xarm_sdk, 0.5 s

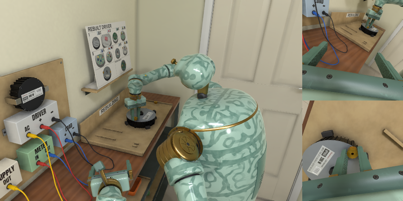R 539 -154 79, 0 -1 -100, 50 87 -1, 23. L 329 301 147, 63 -75 -19, -75 -65 10, 110. Base. Camera -96 767 677, 46 -79 -40, -86 -51 3
right.set_servo_cartesian([538.7, -153.9, 78.8, -179.7, 0.3, 150.3])
right.set_gripper_position(180)
left.set_servo_cartesian([328.9, 300.8, 147.3, 151.2, -77.7, -20.5])
left.set_gripper_position(850)
base.move(0.0, 0.0, 0.0)

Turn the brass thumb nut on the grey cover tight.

right.set_servo_cartesian([539.0, -154.0, 79.3, -180.4, 0.0, 87.8])
right.set_gripper_position(87)
left.set_servo_cartesian([328.7, 300.8, 147.3, 151.3, -77.8, -20.6])
base.move(0.0, 0.1, 0.0)
